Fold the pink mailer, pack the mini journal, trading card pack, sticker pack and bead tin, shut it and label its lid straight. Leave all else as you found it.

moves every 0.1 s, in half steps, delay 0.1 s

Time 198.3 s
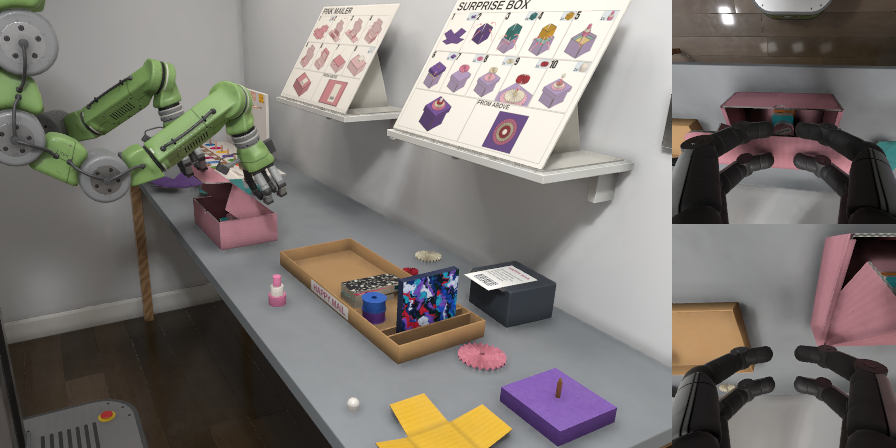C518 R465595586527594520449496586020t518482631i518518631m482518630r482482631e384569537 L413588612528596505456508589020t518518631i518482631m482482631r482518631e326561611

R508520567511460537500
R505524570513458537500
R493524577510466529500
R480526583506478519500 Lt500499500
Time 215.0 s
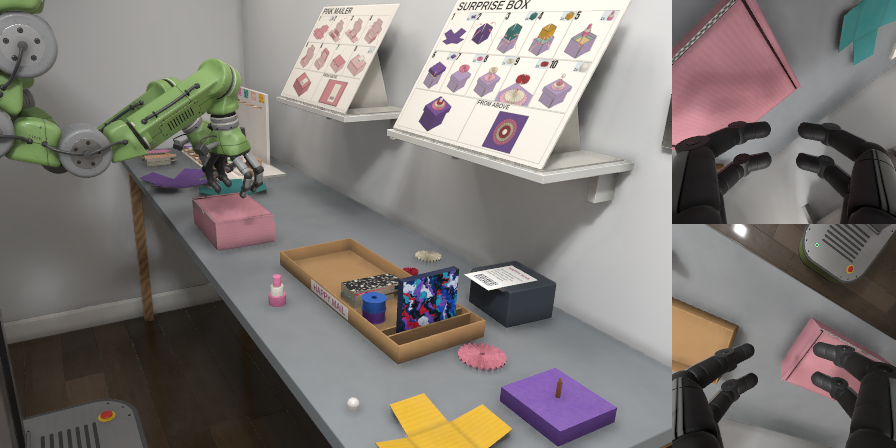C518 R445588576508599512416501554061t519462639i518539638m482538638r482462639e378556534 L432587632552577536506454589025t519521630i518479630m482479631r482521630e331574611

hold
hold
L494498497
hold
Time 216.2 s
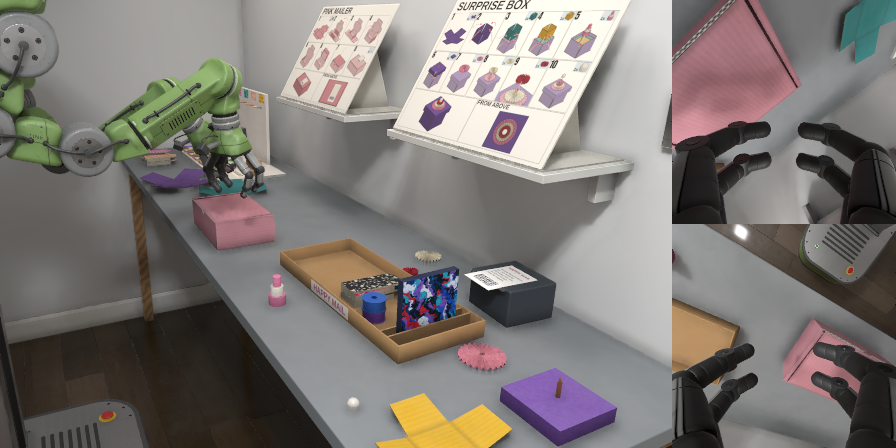C518 R446587575508599511417501555061t519462639i518539638m482538638r482462639e379555533 L433587631553577536506454589025t519521630i518479630m482479631r482521630e333574611

B525468470
B530461463
B535455457
B538450452
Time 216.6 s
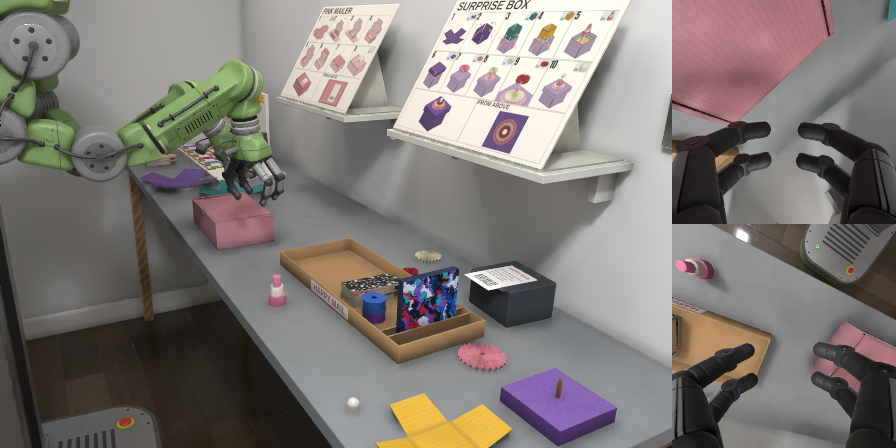C518 R461588558509599510421501562061t519462639i518539638m482538638r482462639e391556521 L454587614555577531514455588025t519521630i518479630m482479631r482521630e351574603

B540447450
B542445448
B543444447
B542444446
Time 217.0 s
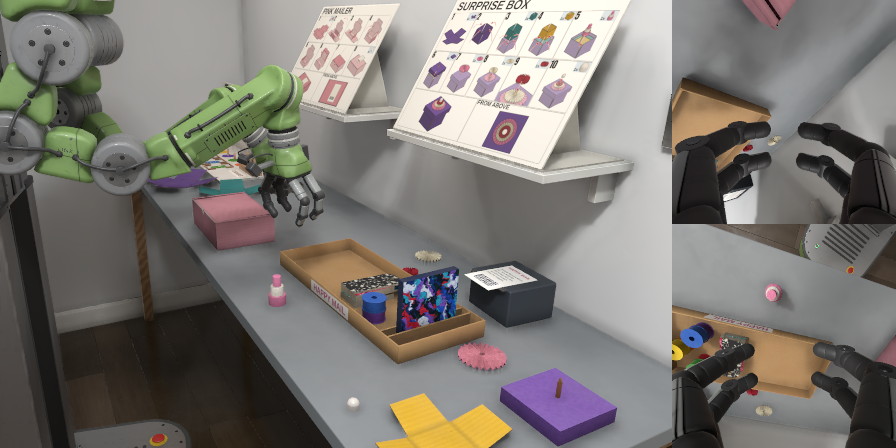C518 R484588525510599509431501572061t519462639i518539638m482538638r482462639e409555499 L485587582559577523526455585025t519521630i518479630m482479631r482521630e381574585

B540446449
B538450452
B535455457
B530461462
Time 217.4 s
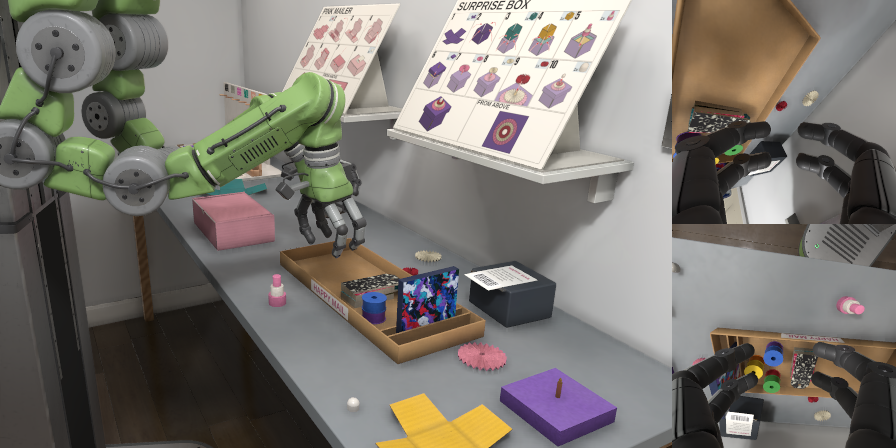C518 R503588487511599507443500582061t519462639i518539638m482538638r482462639e424555473 L512587544562577514539454580025t519521630i518479630m482479631r482521630e410574563

B525468469
B520476476
B514483484
B507492492
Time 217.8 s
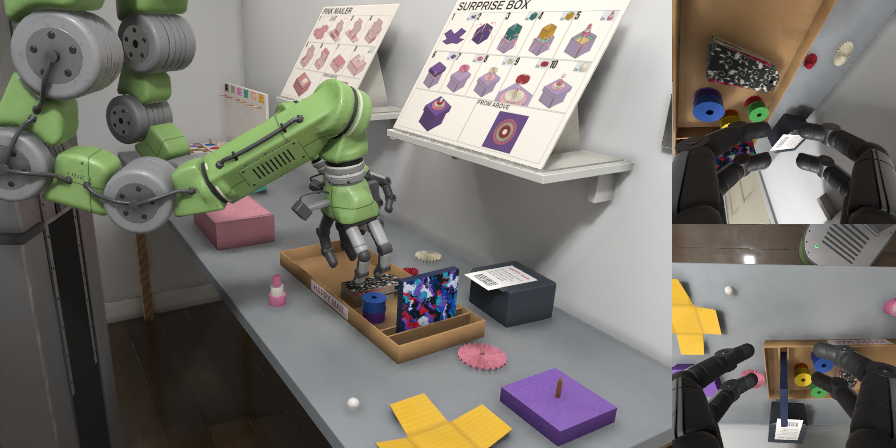C518 R511588462512599506451500587061t519462639i518539638m482538638r482462639e432555456 L525587518563577509546454576025t519521630i518479630m482479631r482521630e426574547

hold
hold
hold
hold
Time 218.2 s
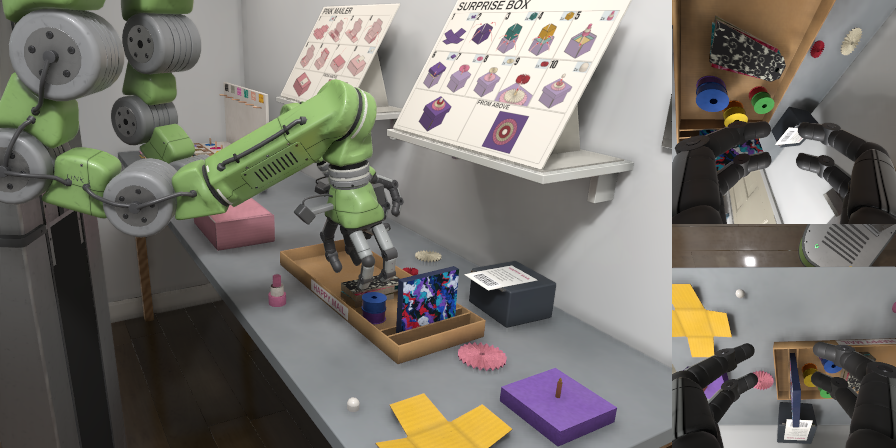C518 R512588459512599506452501588061t519462639i518539638m482538638r482462639e433555453 L527587514563577507547454576025t519521630i518479630m482479631r482521630e428574544

R501502496
hold
hold
hold
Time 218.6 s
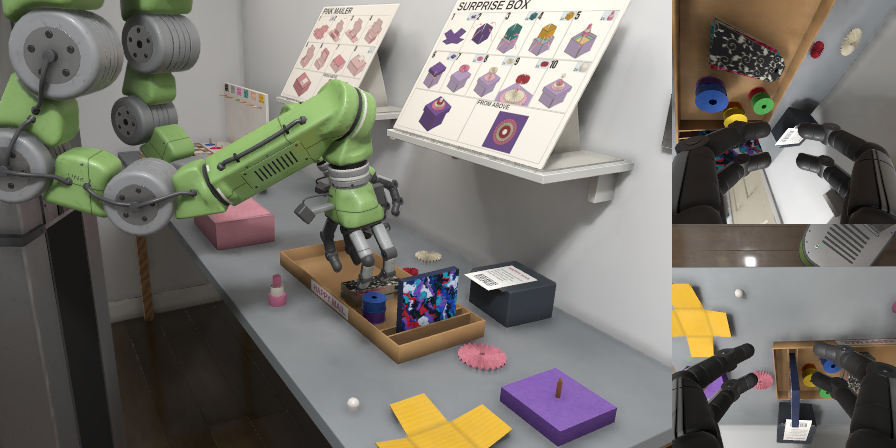C518 R512588459512599506452501588061t519462639i518539638m482538638r482462639e433556453 L527587514563577507547454576025t519521630i518479630m482479631r482521630e428574544

hold
hold
L527504493512510501500
L554510483524520499500
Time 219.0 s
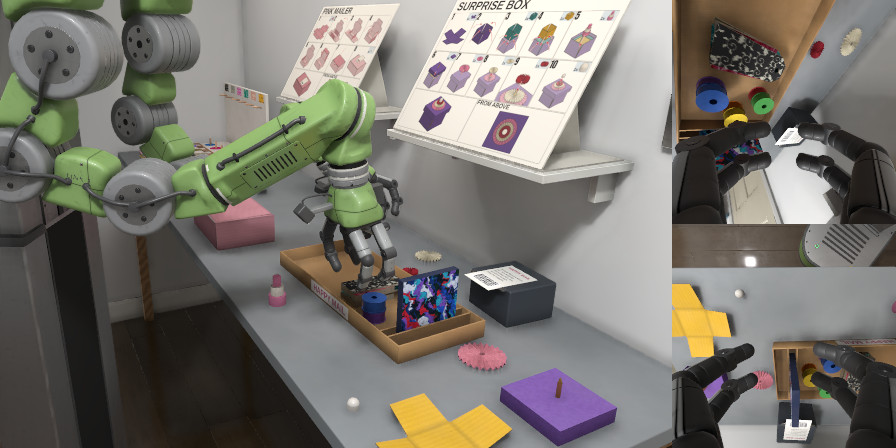C518 R512588459512599506452501588061t519462639i518539638m482538638r482462639e433555453 L527587515563577507547454576025t519521630i518479630m482479631r482521630e428574544

L568514480530524498500
L568514480530524498500
L566512482530524498500
L564512482528524499500
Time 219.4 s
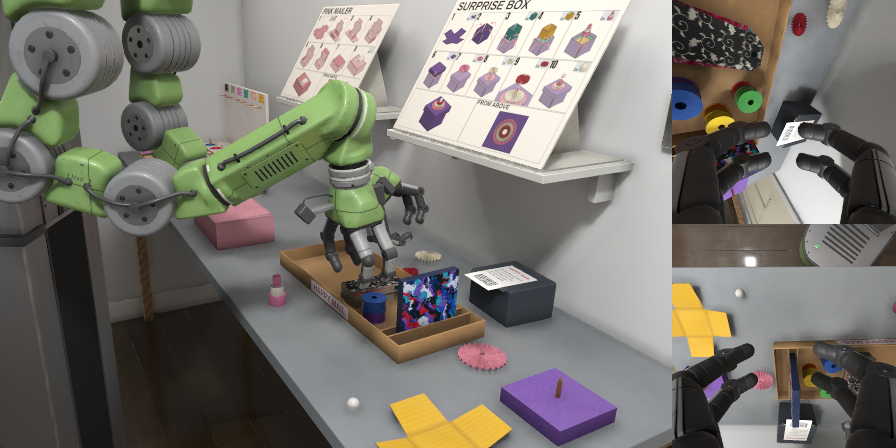C518 R512588459512599506452501588061t519462639i518539638m482538638r482462639e433556453 L540590511565575512557442558025t519521630i518479630m482479631r482521630e438573539

L564512482528524499500
L566512482530524498500
L566512482530524496500
L564512482526522497500
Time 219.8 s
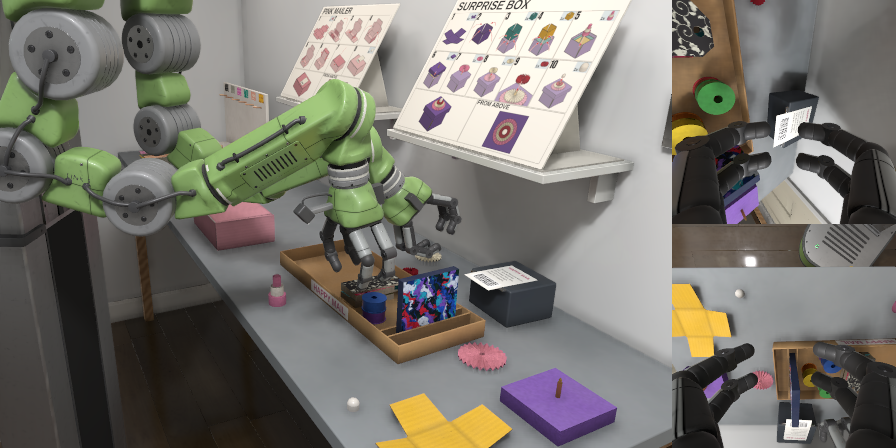C518 R512588459512599506452501588061t519462639i518539638m482538638r482462639e433556453 L554592507567572517565432534025t519521630i518479630m482479631r482521630e448570533

L553510485516514498500
L539506489
L520502496
hold
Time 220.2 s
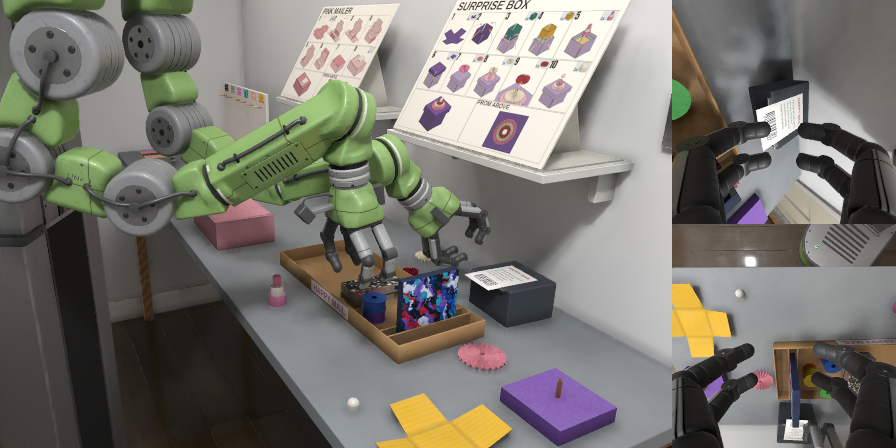C518 R512588459512599506452501588061t519462639i518539638m482538638r482462639e433556453 L566595504569570519567428518026t519521630i518479630m482479631r482521630e456567529

L498498502500502500500
hold
L498498500
hold
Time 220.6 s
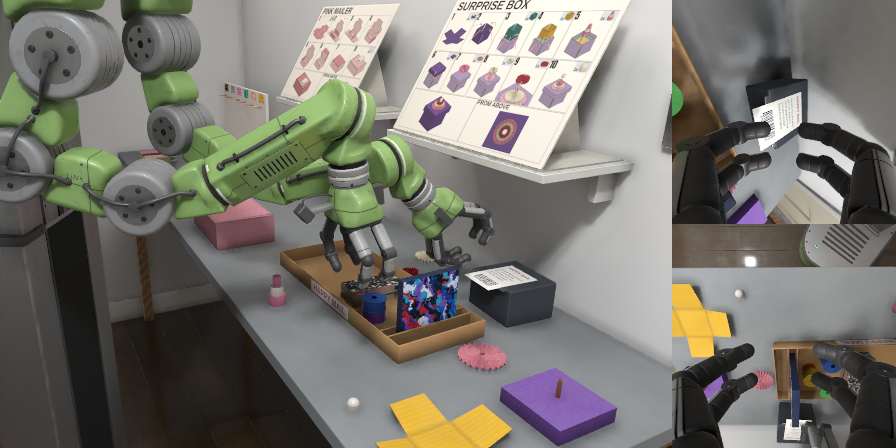C518 R512588459512599506452501588061t519462639i518539638m482538638r482462639e433555453 L567595504569570518567428518026t519521630i518479630m482479631r482521630e457566529

hold
L500498500
hold
L500498502
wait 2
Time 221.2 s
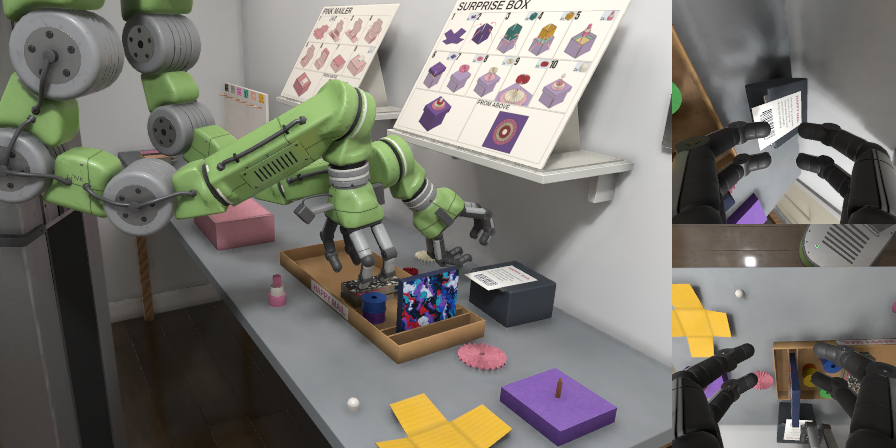C518 R512588459512599506452501588061t519462639i518539638m482538638r482462639e433555453 L567595504569570518567428518026t519521630i518479630m482479631r482521630e457566529

hold
L500520502
L500540502
L500550504
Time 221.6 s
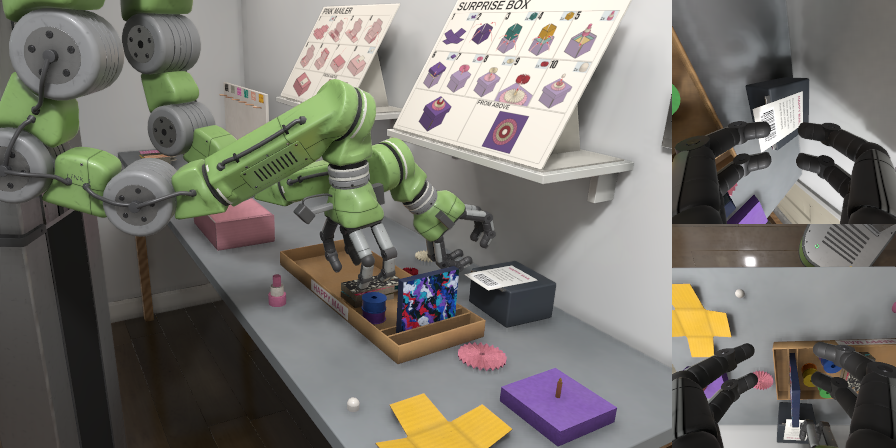C518 R512588459512599506452501588061t519462639i518539638m482538638r482462639e433555453 L568598504569570518568428518026t519521630i518479630m482479631r482521630e457566529

L502546504500500498500
L502544504
L502540504
L502530504
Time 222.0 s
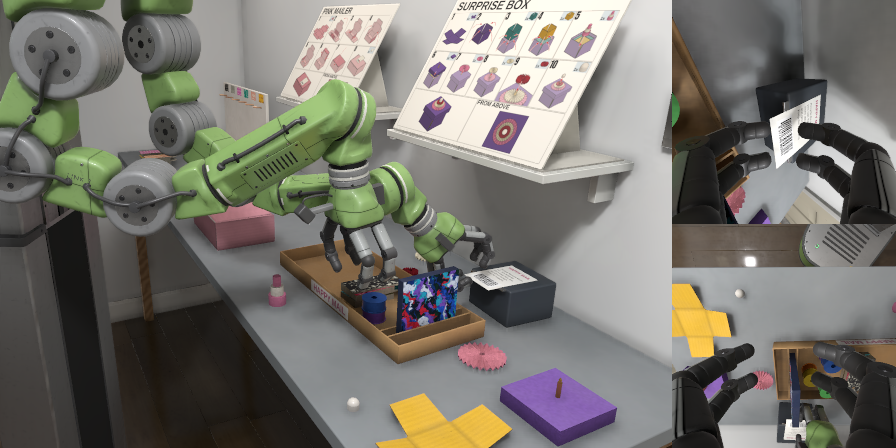C518 R512588459512599506452501588061t519462639i518539638m482538638r482462639e433555453 L569608505570569519567428518026t519521630i518479630m482479631r482521630e457569529

L502520502
L506508501
L508502503
L511498505
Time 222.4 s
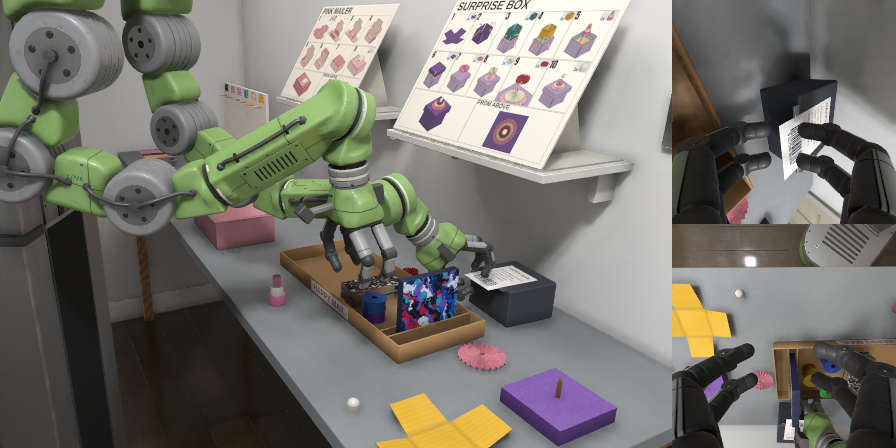C518 R512588459512599506452501588061t519462639i518539638m482538638r482462639e433555453 L570612505570569518567428518026t519521630i518479630m482479631r482521630e458569529

L513498504
L513496506
L511498507
L506498503
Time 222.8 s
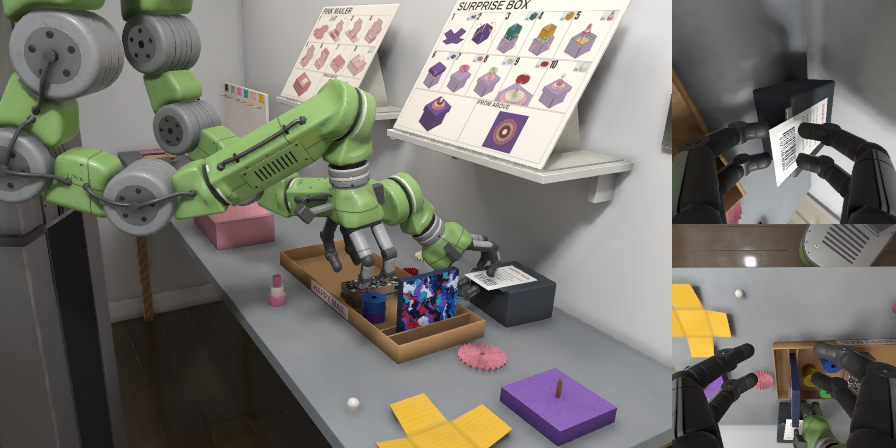C518 R512588459512599506452501588061t519462639i518539638m482538638r482462639e433555453 L573611506570569518567428518026t519521630i518479630m482479631r482521630e460568529

hold
hold
hold
L502498500t500494500i500505500m500505500r500495500
L504496500
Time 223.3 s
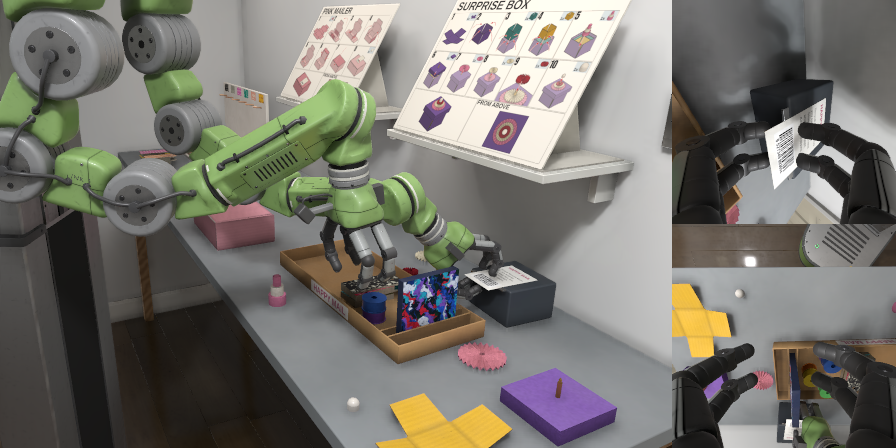C518 R512588459512599506452501588061t519462639i518539638m482538638r482462639e433555453 L574611506570569518567428518025t519521630i518479630m482479631r482521630e461567529

L504494500m500505500
L500492500t500497500i500505500m500505500r500495500
L498490500i500505500m500505500r500495500
L498488500t500498500i500505500m500505500r500495500
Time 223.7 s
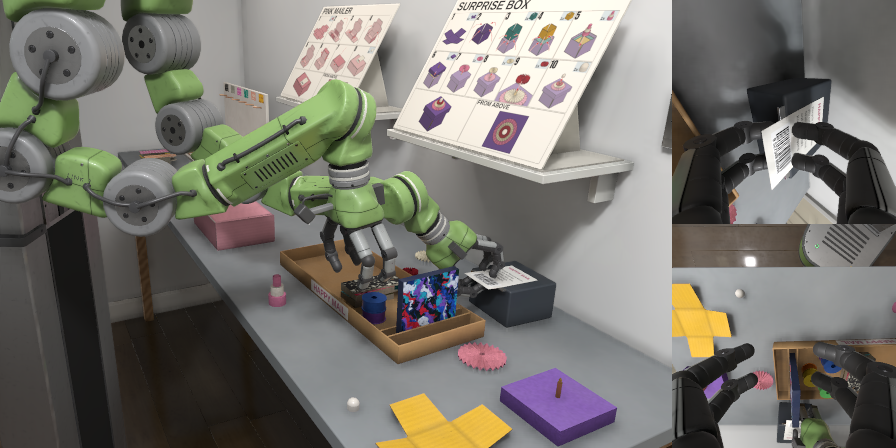C518 R512588459512599506452501588061t519462639i518539638m482538638r482462639e433555453 L574611506570569518567428518013t519514630i518485630m482485631r482515630e461567529

L498488500t500497500i500505500m500505500r500495500
L498488502t500497500i500500499m500505500r500495500
L500490502t500496500i500499500m500505500r500495500
L498494502t500496500i500498500m500505500r500495500
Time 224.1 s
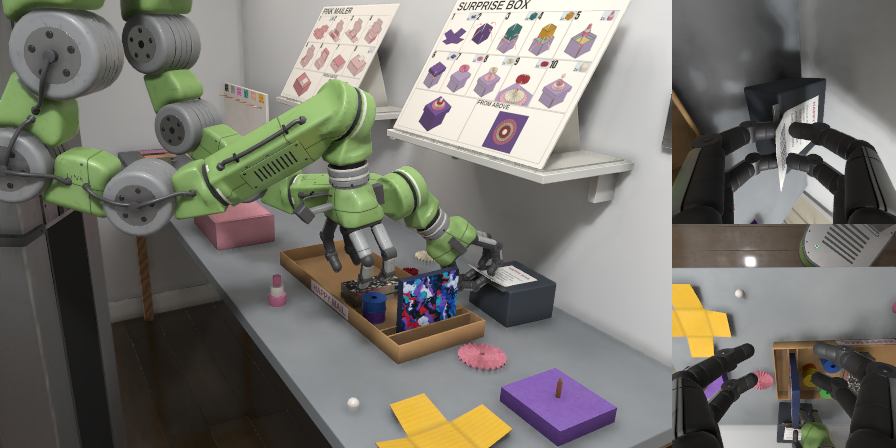C518 R512588459512599506452501588061t519462639i518539638m482538638r482462639e433555453 L574608506570569518567428518007t519511631i518488630m482491631r482509630e461566529

Lt500496500m500504500r500495500
L496492500500500498500t500496500r500500499
L494478501503500492500t500498500m500502499r500499499
L492462499504500481500t500500498i500504498m500505496r500495497
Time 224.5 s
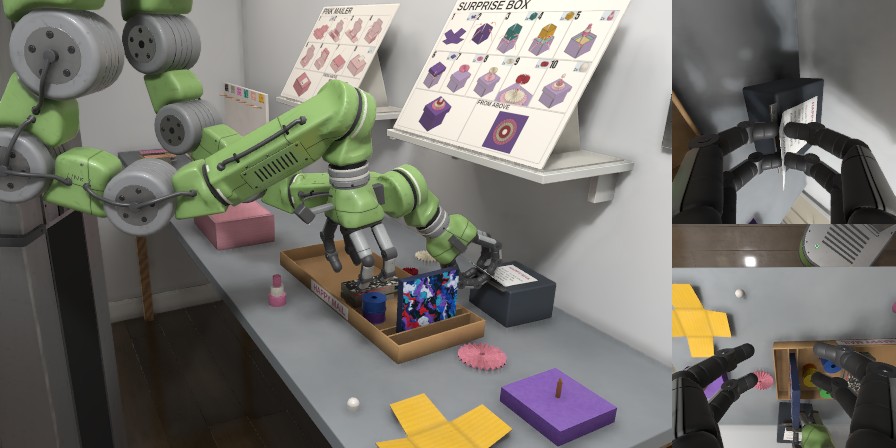C518 R512588459512599506452501588061t519462639i518539638m482538638r482462639e433555453 L574607506570569519566427518003t519506631i518487630m482493632r482508631e461566529

L490452499507500475500t500498497i500508496m500509494r500490495
L488444499509500471500t500495495i500512493m500513491r500487492
L486436500508500467500
L486440500508500467500t500496498i500506497
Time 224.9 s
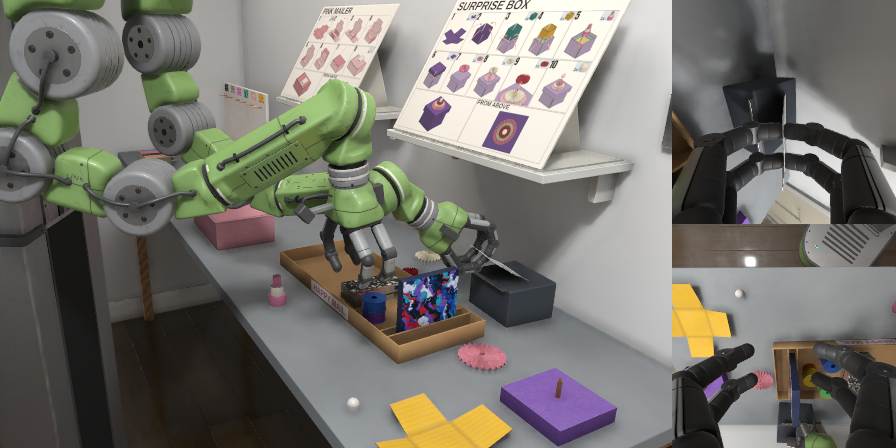C518 R512588459512599506452501588061t519462639i518539638m482538638r482462639e433555453 L573596505582554522552416514000t519505628i518492628m482494631r482506630e456570529

L490462499505500477500
L496484500
hold
hold
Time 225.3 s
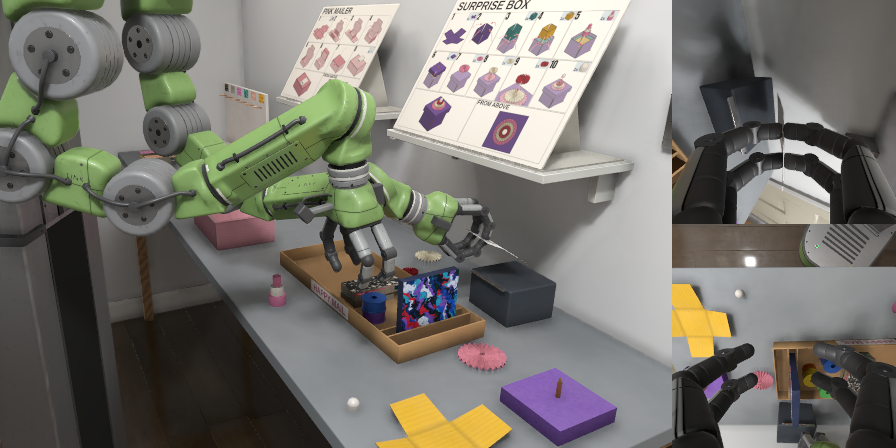C518 R512588459512599506452501588061t519462639i518539638m482538638r482462639e433555453 L572589505588542523541409511000t519505628i518492628m482494631r482506630e451572530

hold
hold
Rt500495507i500505508m500505508r500495508 L458480503
Rt500492508i500508508m500509508r500491508 L420460506
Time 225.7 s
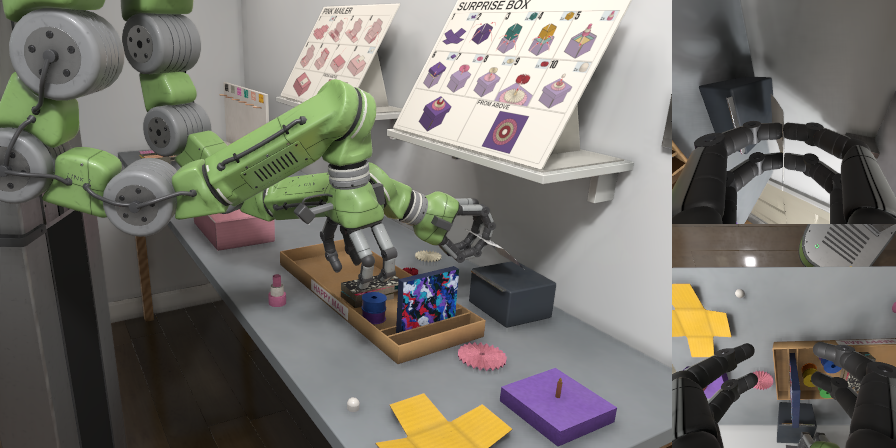C518 R512588459512599506452501588061t519462639i518539639m482539639r482462639e433555453 L571589505588542523541409511000t519505628i518492628m482494631r482506630e451572530

L400450506
Rt500496502i500503502m500503502 L408452505
L440470503
hold
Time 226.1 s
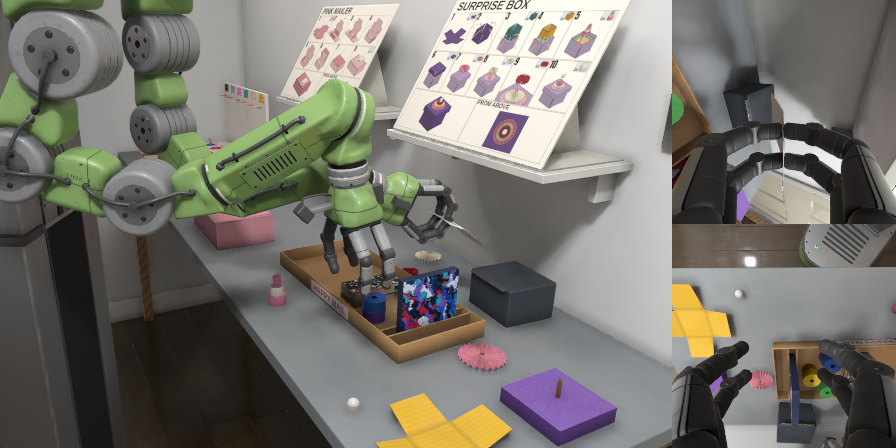C518 R511588459512599506452501588078t519453647i518547646m482547646r482453647e433555453 L552580506588542523540409511000t519505628i518492628m482494631r482506630e437576535

hold
hold
L498498500
hold
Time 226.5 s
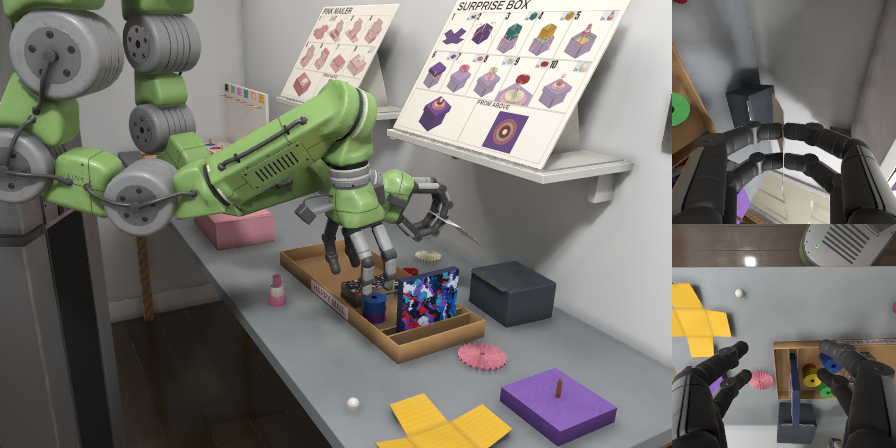C518 R512588459512599506452501588078t519453647i518547646m482547646r482453647e433555453 L552580506588542523541409511000t519505628i518492628m482494631r482506630e437576535

L494496501
hold
L496498500
hold
hold
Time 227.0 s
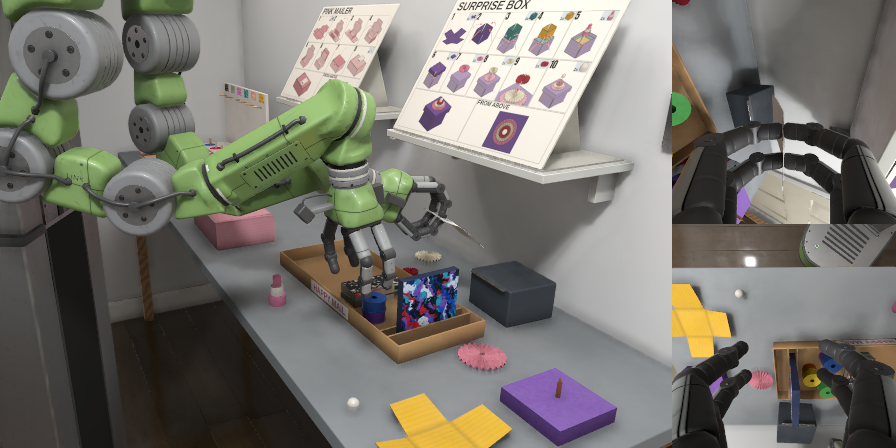C518 R512588459512599506452501588078t519453647i518547646m482547646r482453647e433555453 L551579506588542523541409511000t519505628i518492628m482494631r482506630e437576535

hold
B498502502
B494507508
B487514516
B479522525
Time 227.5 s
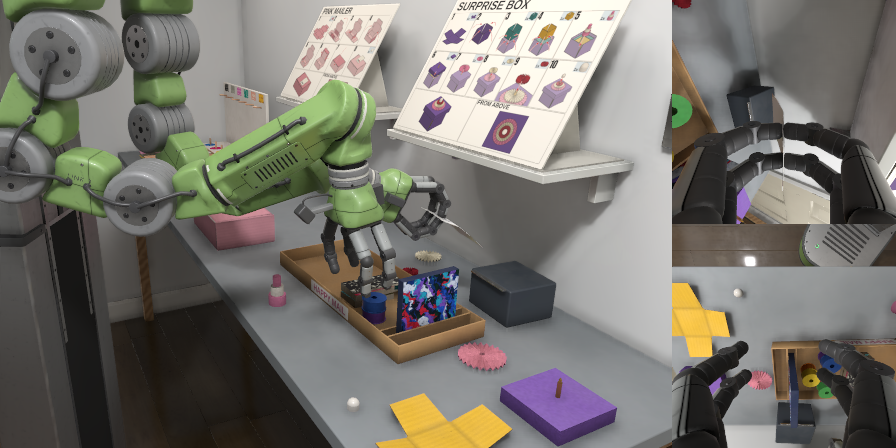C518 R512588461512599506451500587078t519453647i518547646m482547646r482453647e433555455 L551580508587542524541409511000t519505628i518492628m482494631r482506630e436576537

B471530533
B465536540
B460541546
B456544551
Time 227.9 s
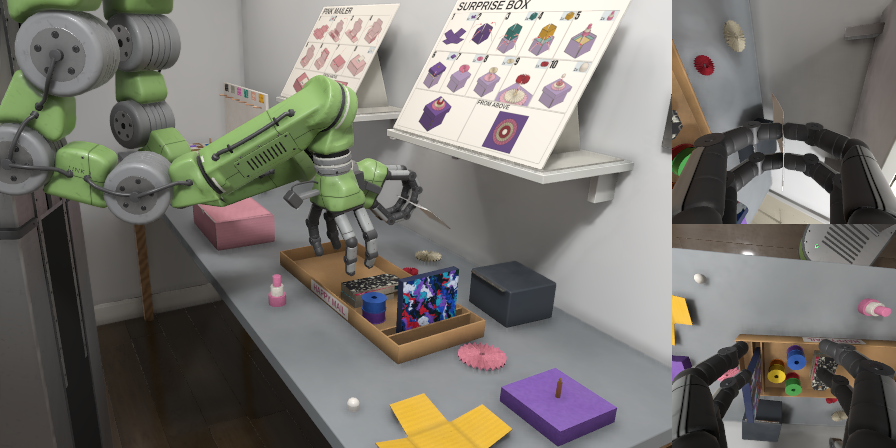C518 R504588483511599507444500583078t519453647i518547646m482547646r482453647e425555470 L538580534585542532540409515000t519505628i518492628m482494631r482506630e421576552

B452547554
B450548556
B450549557
B451549557
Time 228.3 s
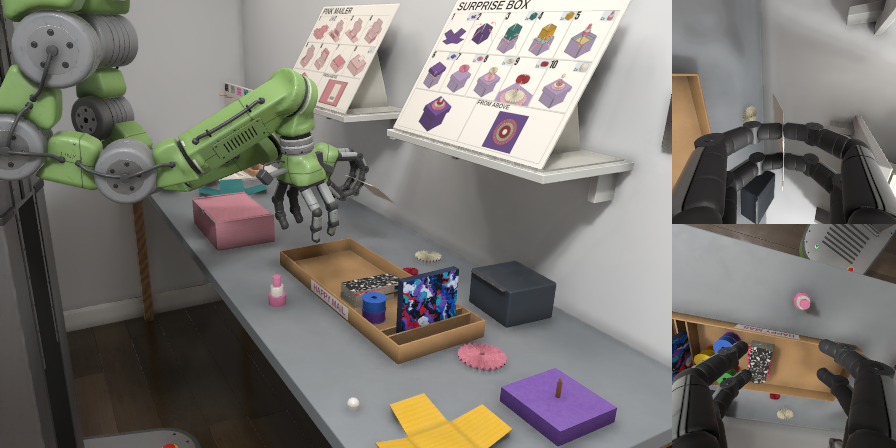C518 R486588520510599509432501573078t519453647i518547646m482547646r482453647e411555494 L512580575579542544537409521000t519505628i518492628m482494631r482506630e394576575

L498498500 B453547554
B456544551
B460540546
B465535540
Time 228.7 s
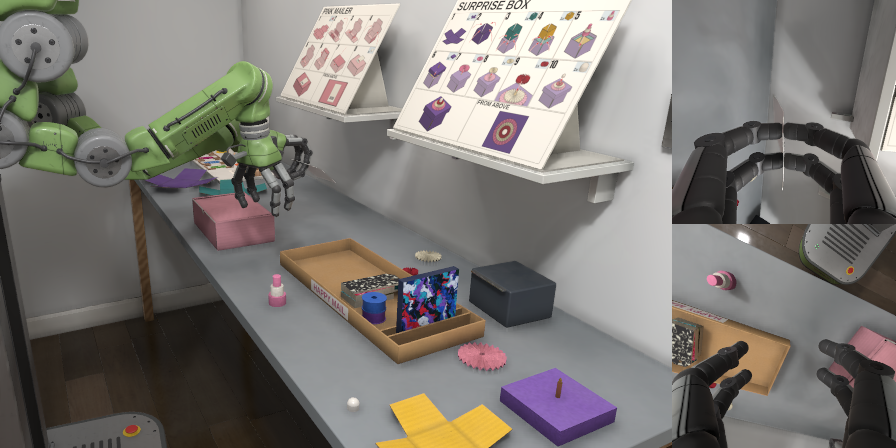C518 R462588554509599510421501561078t519453647i518547646m482547646r482453647e392555517 L479579613571542556533409527000t519505628i518492628m482494631r482506630e363576593

B472529533
B479522525
Li500505498m500513491r500487492 B486515517
hold
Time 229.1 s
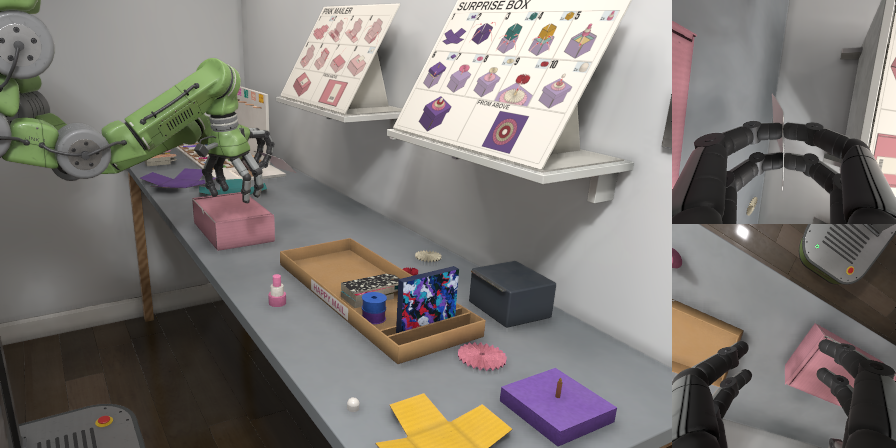C518 R443587573508599511415501553078t519453647i518547646m482547646r482453647e379555529 L455579633565542563530409530000t519505628i518492628m482494631r482506630e342576603

hold
hold
hold
hold
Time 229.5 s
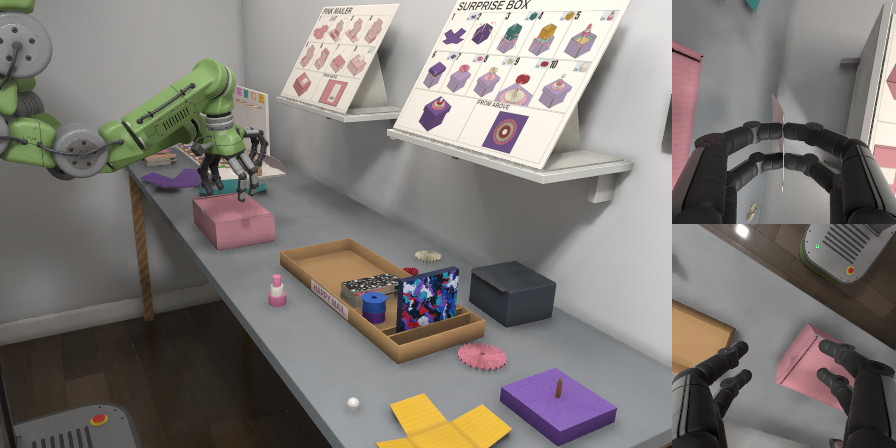C518 R442588575507599511414501552078t519453647i518547646m482547646r482453647e377556531 L453579635564542564530409530000t519505628i518492628m482494631r482506630e339576604

hold
hold
hold
hold
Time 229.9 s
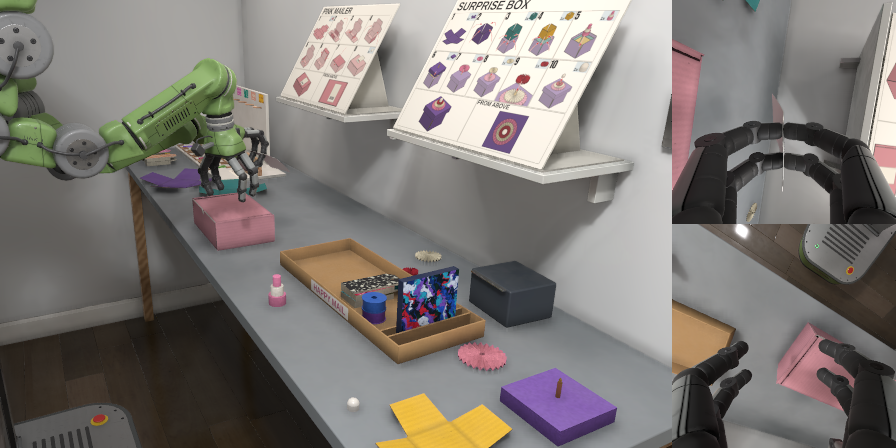C518 R442588575508599511414501552078t519453647i518547646m482547646r482453647e377555531 L452579635564542564530409530000t519505628i518492628m482494631r482506630e339576604

hold
hold
R513508521504478500500 L467516474496516500500
R527516541508454499500 L437534447494532501500
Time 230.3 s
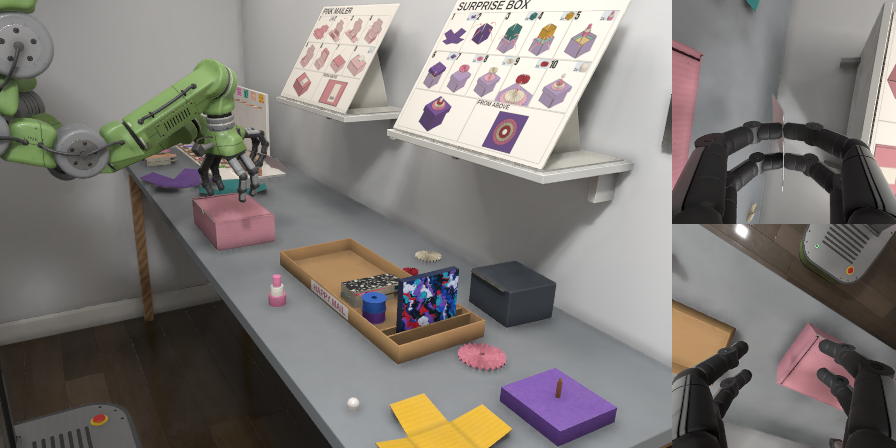C518 R442588575507599511414501552078t519453647i518547646m482547646r482453647e377556531 L453579635564542564530409530000t519505628i518492628m482494631r482506630e339576604

R532522550512442499500 L422544435494540501500
R535522552514442496500 L424542437496542497500
R537522552513444494500 L424544435495542495500
R538522550515444494500 L430542438497540492500
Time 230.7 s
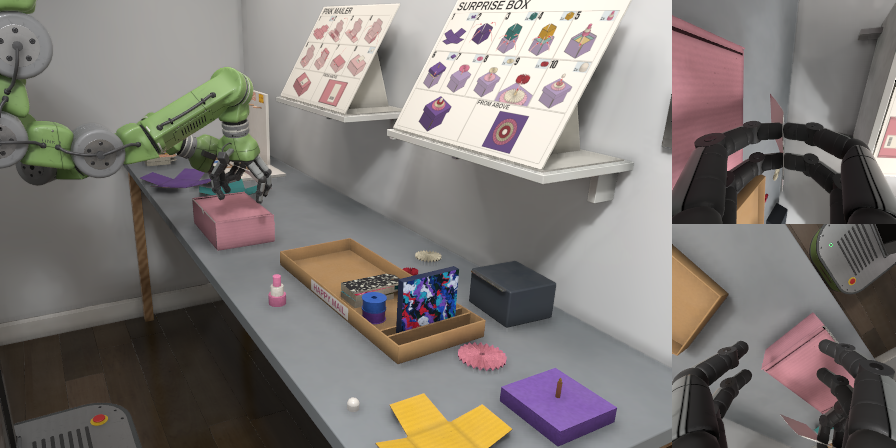C518 R448592585502598520402499518078t519453647i518547646m482547646r482453647e385556535 L440587623578544544537410525000t519505628i518492628m482494631r482506630e317580606

R536522550515444492500e545512521 L455526461499526494500e437498512
R534520546515446490500e526510513 L480510484e470502506
R522512530511466493500e524504511 Le496502500
hold
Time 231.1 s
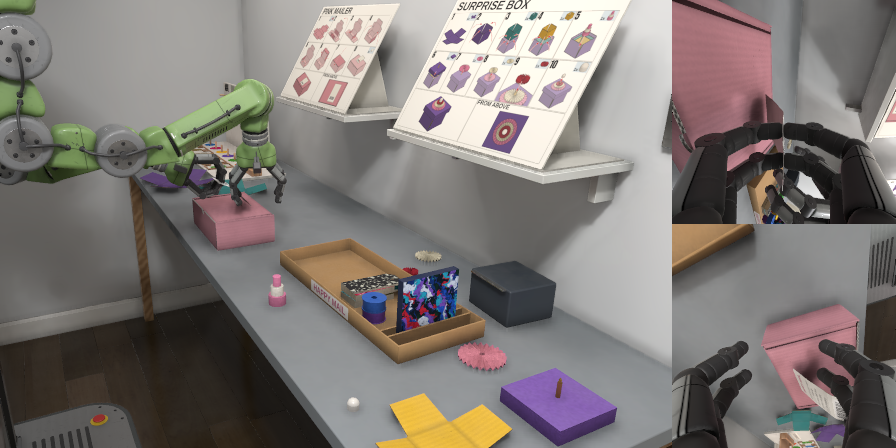C518 R456597596497596529402503478078t519453647i518547646m482547646r482453647e394557540 L430593614586542528538409519000t519505628i518492628m482494631r482506630e302581609

hold
R496498499
hold
hold
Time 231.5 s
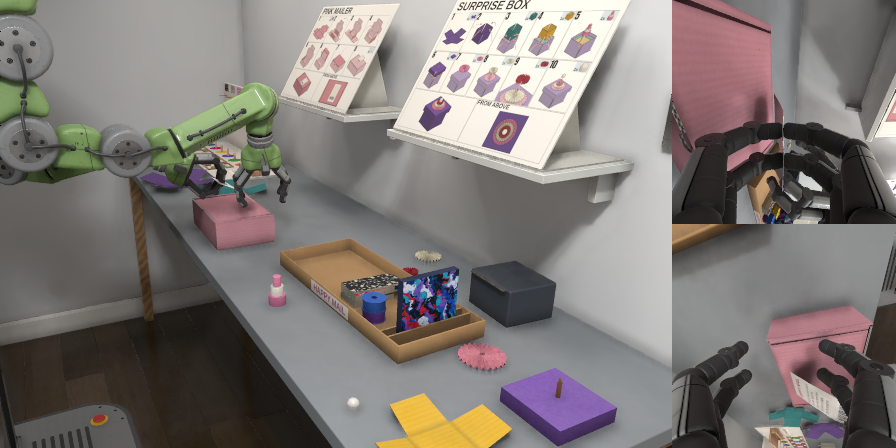C518 R457597597496595531404505473078t519453647i518547646m482547646r482453647e395557540 L430593614586542528538409519000t519505628i518492628m482494631r482506630e301581609

R500500502 L502502500
L502504502
R500500500
hold
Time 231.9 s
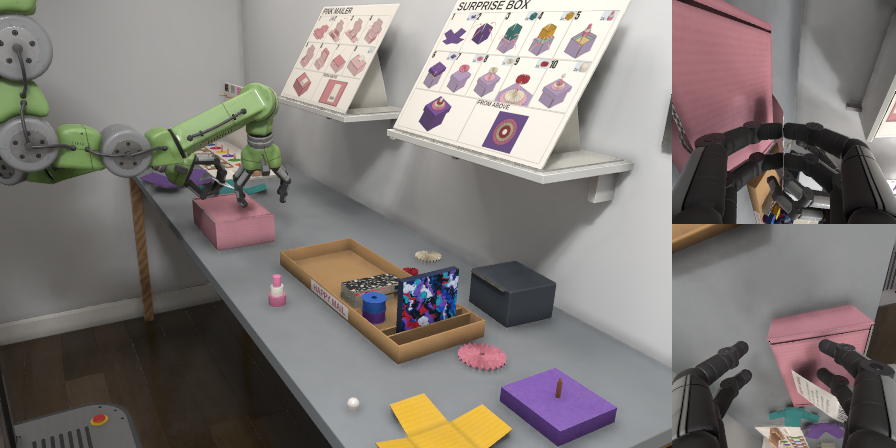C518 R457598597496595531404505473078t519453647i518547646m482547646r482453647e395557541 L431594614586542528538409519000t519505628i518492628m482494631r482506630e302581609

L498498498
hold
L500502498500498502500
L505510495501496506500
R501498506502496500500 L505516495499496510500
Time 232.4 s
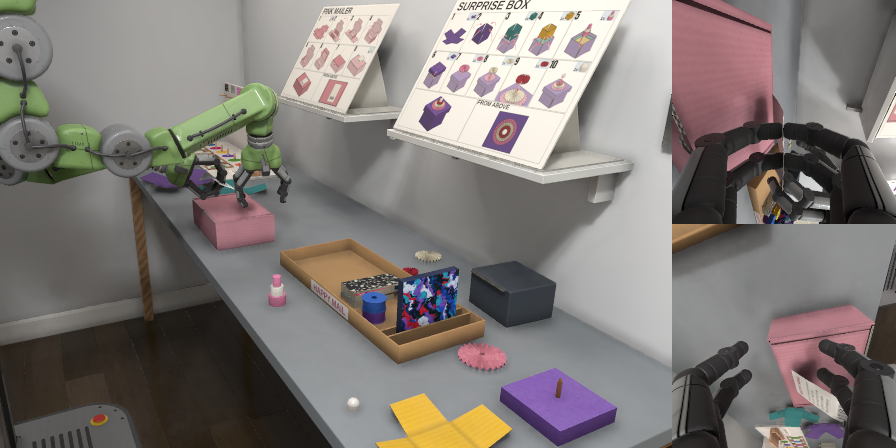C518 R457598597496595531404505473078t519453647i518547646m482547646r482453647e395558541 L431594614586542528538410519000t519505628i518492628m482494631r482506630e302581609

R507498521504492498500 L501520496496496513500
R512498535505488493500 L496522497492498515500
R513496541505486493500 L496520497492500515500
R513496539505486493500 L496520499492500517500
